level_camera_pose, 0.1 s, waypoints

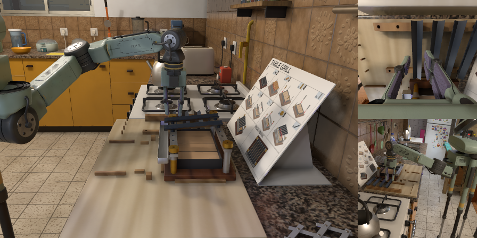R -16 321 999, -1 100 9, 100 0 3, 33. Base. Camera 401, 0 34 94, 100 -1 0
R496580500499600509600500503033 B500500500

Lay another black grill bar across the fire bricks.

R496581500 B500501500
